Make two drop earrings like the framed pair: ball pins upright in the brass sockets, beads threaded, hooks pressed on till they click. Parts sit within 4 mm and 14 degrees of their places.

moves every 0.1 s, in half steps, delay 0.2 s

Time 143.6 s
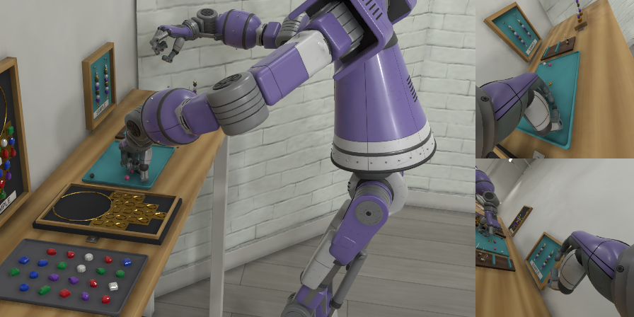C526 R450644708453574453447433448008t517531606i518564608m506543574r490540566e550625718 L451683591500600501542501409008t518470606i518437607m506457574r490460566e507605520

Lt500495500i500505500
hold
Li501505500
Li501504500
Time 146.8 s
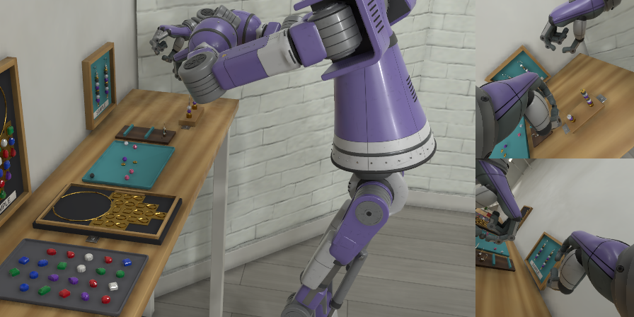C526 R450644708453574453447433448008t517531606i518564608m506543574r490540566e550626718 L475653678500600500594500466002t517466606i518443608m507456568r490459561e488619595

hold
L500500500
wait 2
L499504502
L497510500
L498514499
L498516499
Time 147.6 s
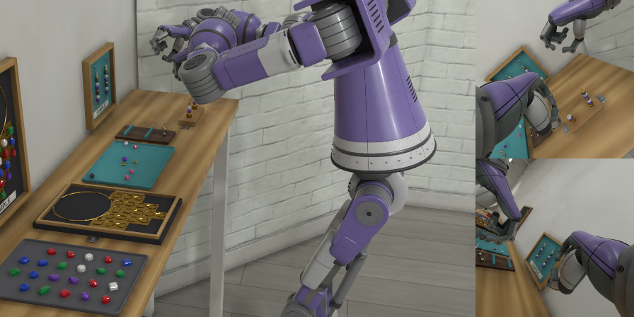C526 R450644708453574453447433448008t517531606i518564608m506543574r490540566e550626718 L475653678500600500594500466002t517466606i518443608m507456568r490459561e488619595

L500518500
L501520498
L503530500
L500544500
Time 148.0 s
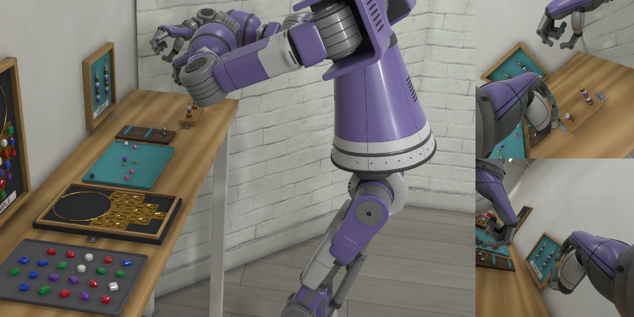C526 R450644708453574453447433448008t517531606i518564608m506543574r490540566e550626718 L475658678500600500594500466002t517466606i518443608m507456568r490459561e489622594

L500554500
L500552500
L500534500
L500512500e501498498
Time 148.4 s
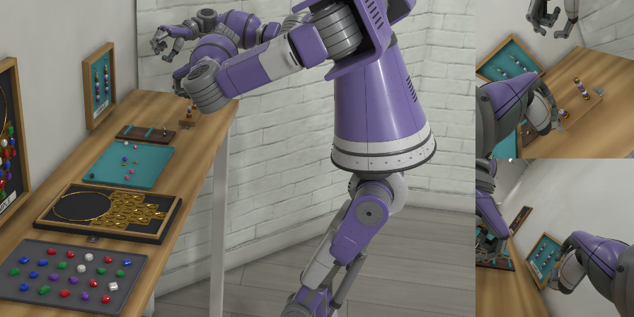C526 R450644708453574453447433448008t517531606i518564608m506543574r490540566e550626718 L475668678500600500594500466002t517466606i518443608m507456568r490459561e492626593

Le497494500
hold
hold
hold
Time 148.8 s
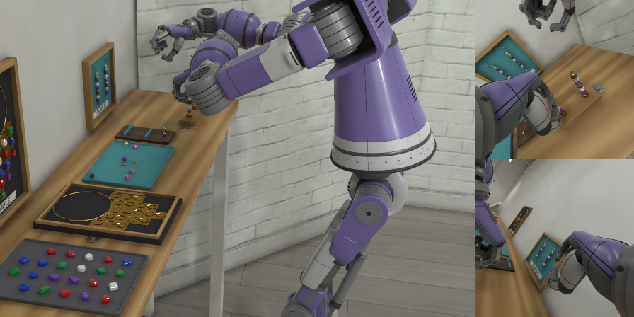C526 R450644708453574452447433448008t517531606i518564608m506543574r490540566e550625718 L475669678500600500594500466002t517466606i518443608m507456568r490459561e492626593

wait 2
Lt500499500i500501500
Lt500501500i500499500
hold
Lt500502500i500498500
Lt500503500i500498500
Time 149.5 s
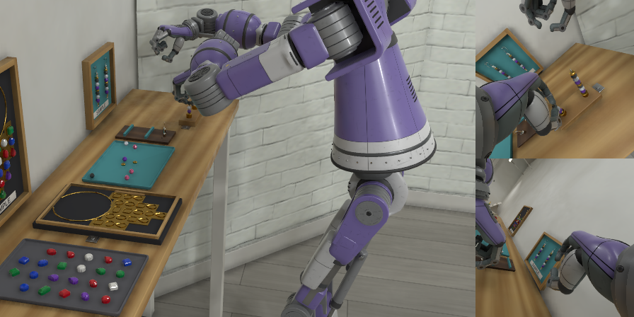C526 R450644708453574453447433448008t517531606i518564608m506543574r490540566e550625718 L475669678500600500594500466003t517466607i518442608m507456568r490459561e492626593

Lt500504500i499496500
Lt500502500i499496500m500500503r500501502
Lm500501504r500501504
L500484500m500501504r500501504
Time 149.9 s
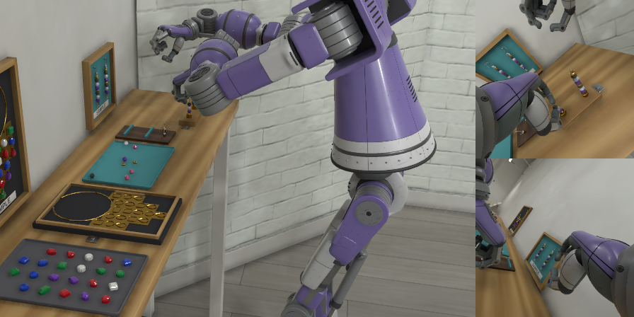C526 R450644708453574453447433448008t517531606i518564608m506543574r490540566e550625718 L475669678500600500594500466008t517470606i518439608m507456569r490459561e492626593

L500460500m500500502
L500436500m500500502
L500418500r500500501
L491424482
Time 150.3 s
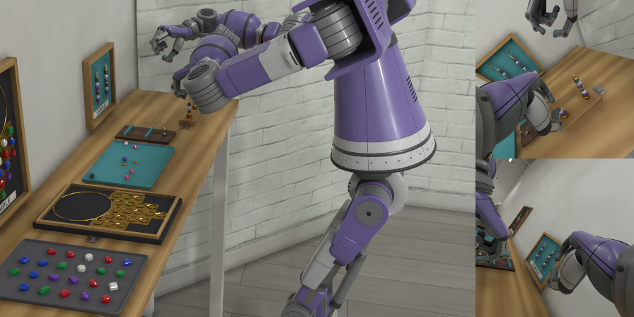C526 R450644708453574453447433448008t517531606i518564608m506543574r490540566e550625718 L475662678500600501594500466009t517470607i518437608m507457573r490460565e490623594

L476446451499502502500e477472455
L462480424499504502500e480484421
L458506410500504500500e488496404
L459524409e498504399
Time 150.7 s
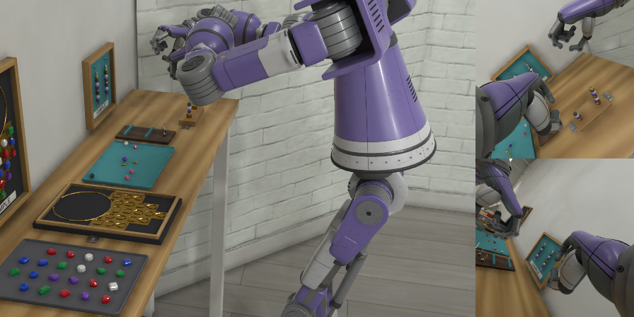C526 R450644708453574452447433448008t517531606i518564608m506543574r490540566e550625718 L471650671499600500594501465009t517470607i518437608m507457574r490460566e487619590

L457526407500502500500
L457524407500504500500
L457528405
L459528406500504500500
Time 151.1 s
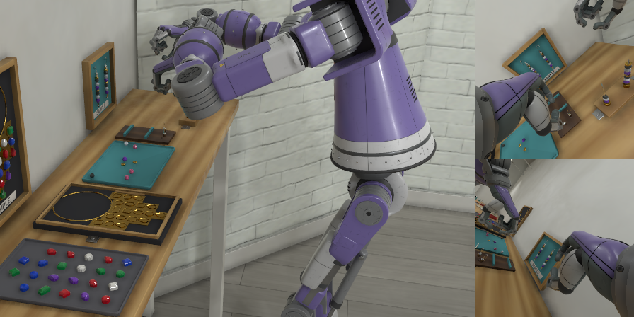C526 R450644708453574452447433448008t517531606i518564608m506543574r490540566e550625718 L462655652499600500593501463009t517470607i518437608m507457574r490460566e486619570

L456526406
L458524410500502500500e524478418
L456526406498502499500
L457526407
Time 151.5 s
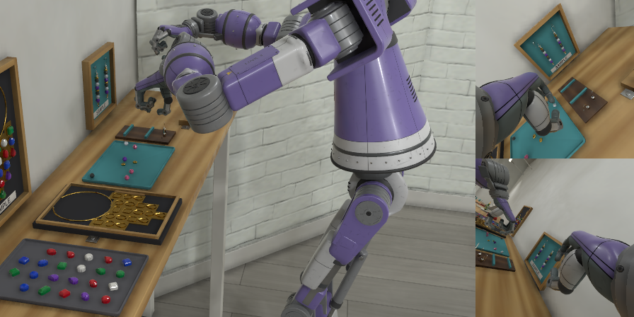C526 R450644708453574452447433448008t517531606i518564608m506543574r490540566e550625718 L453660632499600501592501461009t517470607i518437608m507457574r490460566e491617550

L459526406500504500500
L460528417
L464530437
L469534459
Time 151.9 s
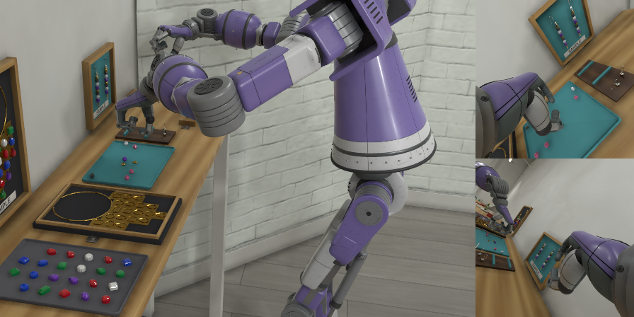C526 R450644708453574453447433448008t517531606i518564608m506543574r490540566e550625718 L444666612499600500591501458009t517470607i518437608m507457574r490460566e497612534

L472536477
L482526490
hold
L500502500
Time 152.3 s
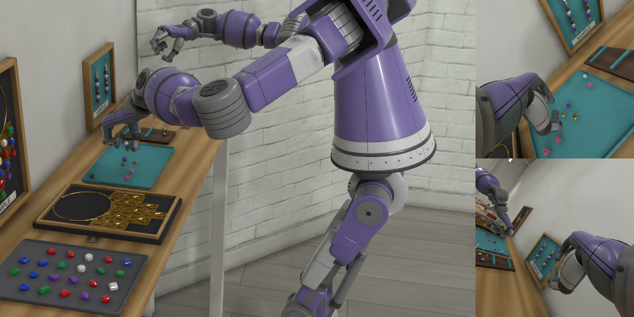C526 R450644708453574453447433448008t517531606i518564608m506543574r490540566e550625718 L438673604500600500591500458009t517470607i518437608m507457574r490460566e500612530

hold
hold
L502504501
L502518501
L502536501
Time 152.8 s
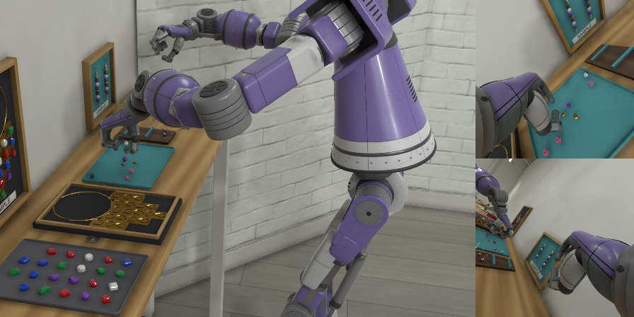C526 R450644708453574453447433448008t517531606i518564608m506543574r490540566e550625718 L438673604499600500591501458009t517470607i518437608m507457574r490460566e500613531

L503540500
L503536500e501508506
L500526500
L499516502
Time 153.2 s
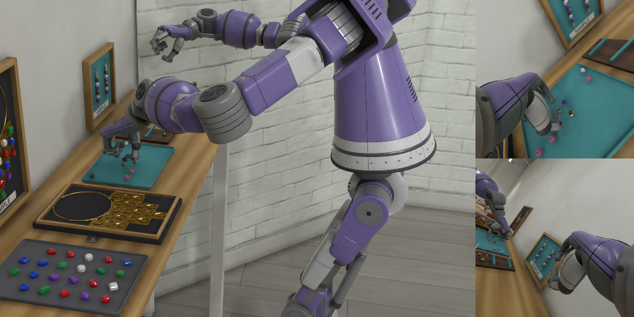C526 R450644708453574453447433448008t517531606i518564608m506543574r490540566e550625718 L438679604500600500591500458009t517470607i518437608m507457574r490460566e500615532

L500508500
hold
hold
hold
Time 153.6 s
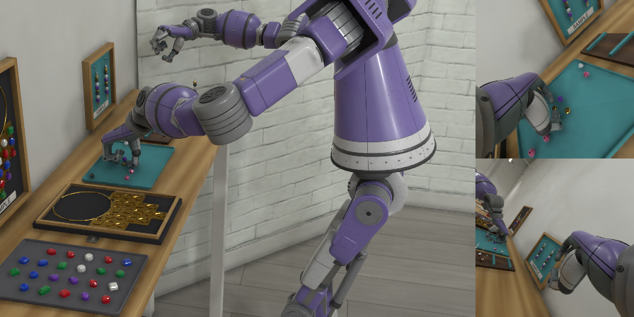C526 R450644708453574453447433448008t517531606i518564608m506543574r490540566e550625718 L438683605499600500591501458008t517470606i518437607m507457574r490460566e500616532

Lt500499500
hold
Li500499501
Lt500498500i500501501
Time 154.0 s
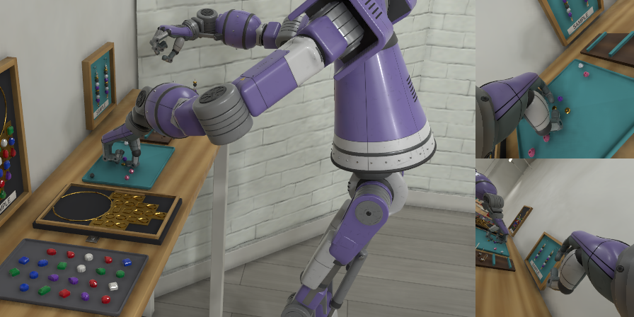C526 R450644708453574453447433448008t517531606i518564608m506543574r490540566e550625718 L438683605499600500591501458008t517470606i518437607m507457574r490460566e500616532

Lt500495500i500504500
Li500505500
hold
Li500504500
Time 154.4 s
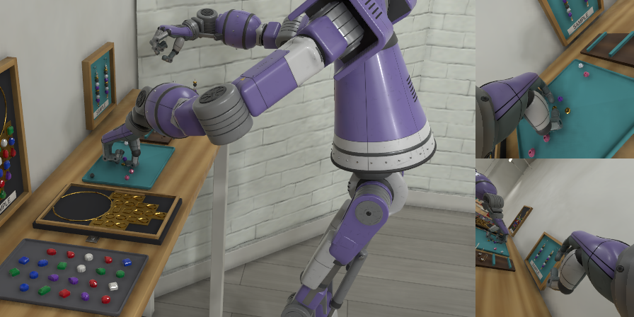C526 R450644708453574453447433448008t517531606i518564608m506543574r490540566e550625718 L438683605499600500591501458006t517468606i518438608m507457574r490460566e500616532

Lt500499500i500504500
Lt500498500i500504500
Lt500502500i500500501
Lt500499499i500502499m500500499r500500499
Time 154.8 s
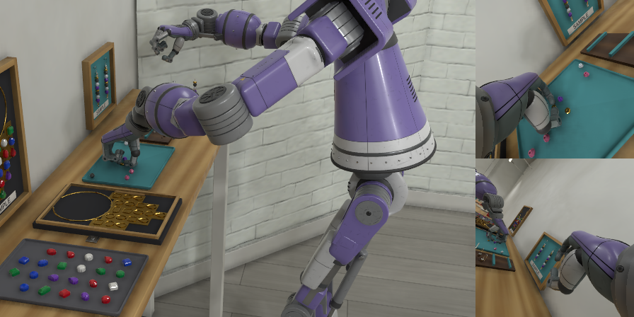C526 R450644708453574453447433448008t517531606i518564608m506543574r490540566e550625718 L438683605499600500591501458000t517464606i518443608m507457574r490460566e500616532

Lt501498498i501503498m500500497r500500497
Lt501497498i501504498
L503490500m500500497r500500497
L505472504t500497499m500500497r500500497
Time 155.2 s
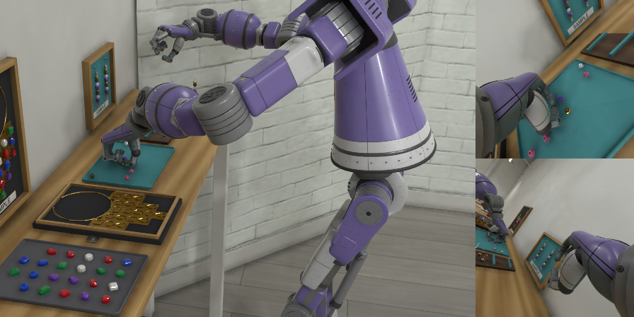C526 R450644708453574453447433448008t517531606i518564608m506543574r490540566e550625718 L438683605499600500591501458000t517465606i519443607m507457573r490460565e500616532

L511460522m500500497
L521460544m500500497r500500497
L532462568500498500500
L539460584m500500497r500499498
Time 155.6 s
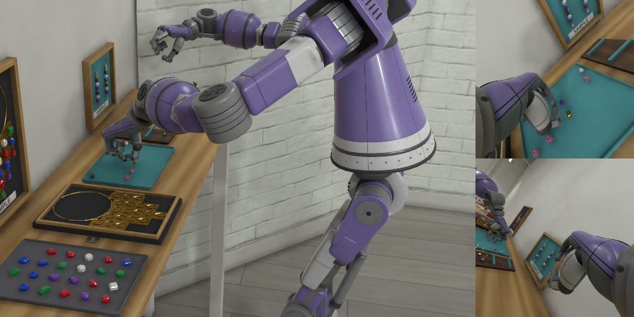C526 R450644708453574453447433448008t517531606i518564608m506543574r490540566e550625718 L439678606499600500591501458000t518465606i519444607m507457569r490460561e500615532

L547460594500498500500e471514557
L545460592500496500500
L547460594m500499499r500499499
L547460594498498499500
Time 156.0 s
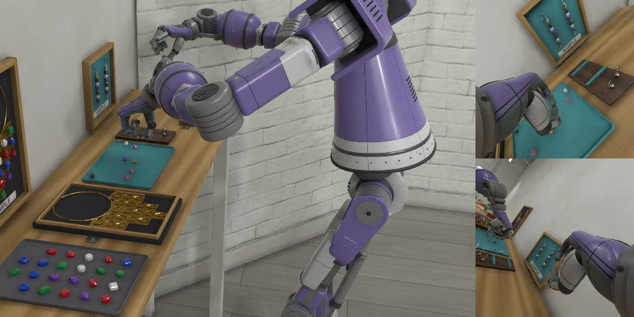C526 R450644708453574453447433448008t517531606i518564608m506543574r490540566e550625718 L447670622499600500592501460000t518465606i519444607m507457566r490459558e495617541

L545460592498498499500
L545462592500496500500e477504590
L545462592e480498593
L545460592500498500500e486496598
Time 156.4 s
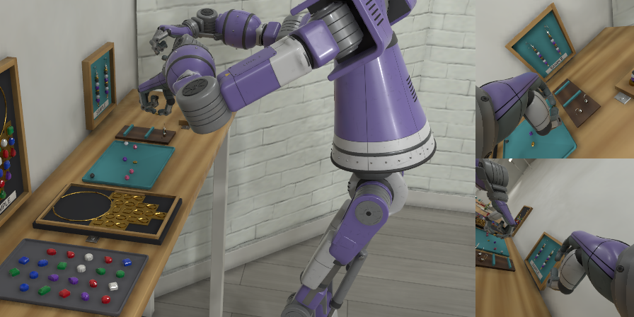C526 R450644708453574453447433448008t517531606i518564608m506543574r490540566e550625718 L457661642500600500592500462000t518465606i519444607m507456565r490458558e490621557

L545462592501498498500e492494600
L547462594500496500500
L543474586500496500500
L537490575
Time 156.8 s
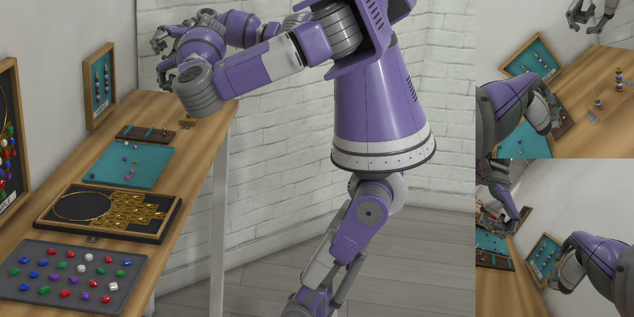C526 R450644708453574453447433448008t517531606i518564608m506543574r490540566e550625718 L468652664500600500593501464000t518465606i519444607m507456565r490458558e487619584

L524510549
L514524524
L503522505
L500510500500498500500
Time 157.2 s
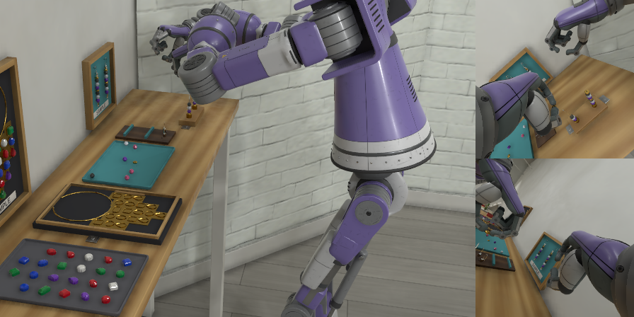C526 R450644708453574453447433448008t517531606i518564608m506543574r490540566e550625718 L474650677500600500594500466000t518465606i519444607m507456565r490458558e489619595

L500500500
L502500501500500500500
L500500500
hold
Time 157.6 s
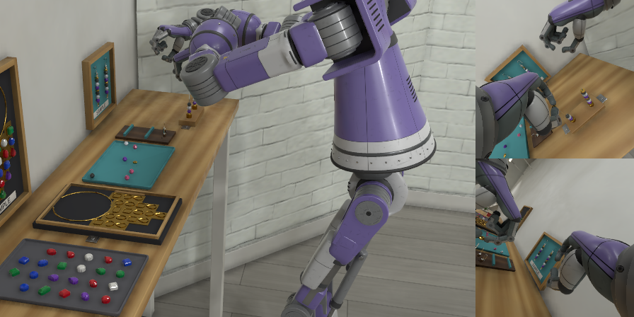C526 R450644708453574453447433448008t517531606i518564608m506543574r490540566e550625718 L475653678500600500594500466000t518465606i519444607m507456565r490458558e490621596

hold
hold
L499504502
L499510502
L499514502
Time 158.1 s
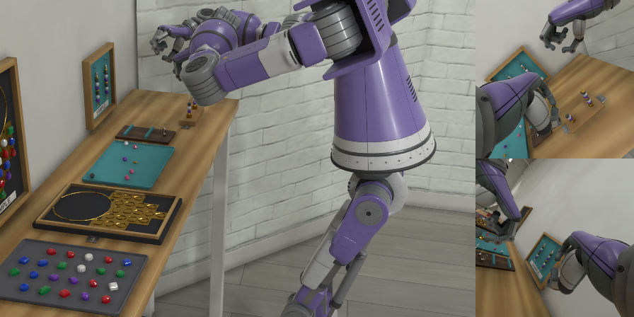C526 R450644708453574453447433448008t517531606i518564608m506543574r490540566e550625718 L475653678500600500594500466000t518465606i519444607m507456565r490458558e490621595

L500518500
L500530500e502508494
L500542500e504512493
L500550500
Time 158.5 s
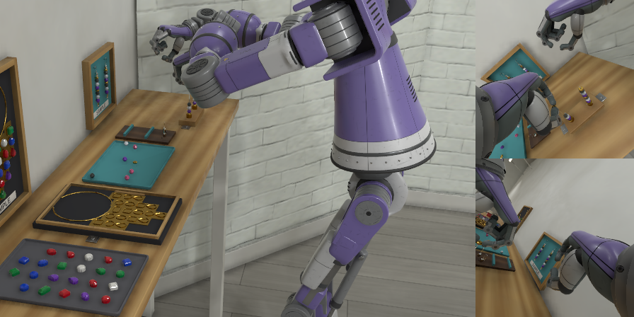C526 R450644708453574453447433448008t517531606i518564608m506543574r490540566e550625718 L475658678500600500594500466000t518465606i519444607m507456565r490458558e490622595

L500550500
L500532500
hold
hold
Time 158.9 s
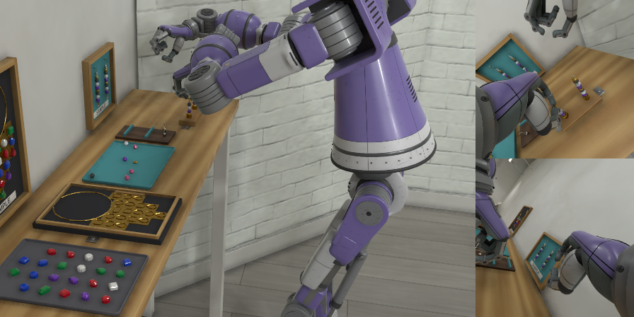C526 R450644708453574453447433448008t517531606i518564608m506543574r490540566e550625718 L474667678500600500594500466000t518465606i519444607m507456565r490458558e492625594

hold
Lt500498499i500502499
Lt500499500i500501500
Lt500501500i500499500
Lt500502500
Lt500503501i500498500
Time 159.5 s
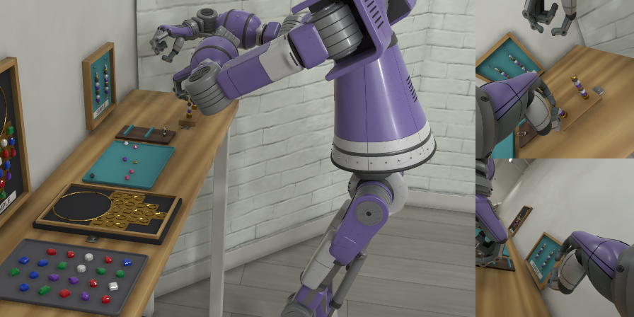C526 R450644708453574453447433448008t517531606i518564608m506543574r490540566e550625718 L475667678500600500594500466000t518465606i519443608m507456565r490458558e492626594

Lt500505501i499494500m500501503r500501503
Lt500503500m500500506r500501505
Lm500501507r500501506
L500496500m500500506r500501505
